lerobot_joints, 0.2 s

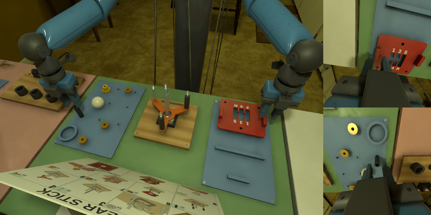R joints 18 3 83 0 -85 -28, 430 -329 83, 0 0 -100, 18 -98 0, 30. L joints 28 -15 97 0 -81 -28, 299 333 61, 0 0 -100, 0 -100 0, 26. Torso joints 830. Base. Camera 738 123 558, -59 -22 -77, -28 96 -6
{"right_j1.pos": 17.8, "right_j2.pos": 2.6, "right_j3.pos": 82.9, "right_j4.pos": -0.2, "right_j5.pos": -85.4, "right_j6.pos": -27.9, "right_grip.pos": 32, "left_j1.pos": 28.1, "left_j2.pos": -15.4, "left_j3.pos": 96.8, "left_j4.pos": -0.2, "left_j5.pos": -81.2, "left_j6.pos": -28.2, "left_grip.pos": 28, "t1.pos": 830.4, "forward.pos": 0.0, "left.pos": 0.0, "turn_left.pos": 0.0}

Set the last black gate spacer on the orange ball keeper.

{"right_j1.pos": 17.8, "right_j2.pos": 3.5, "right_j3.pos": 78.5, "right_j4.pos": -0.2, "right_j5.pos": -82.0, "right_j6.pos": -27.4, "right_grip.pos": 32, "left_j1.pos": 28.1, "left_j2.pos": -15.4, "left_j3.pos": 96.8, "left_j4.pos": -0.2, "left_j5.pos": -81.2, "left_j6.pos": -28.2, "left_grip.pos": 28, "t1.pos": 830.4, "forward.pos": 0.0, "left.pos": 0.0, "turn_left.pos": 0.0}
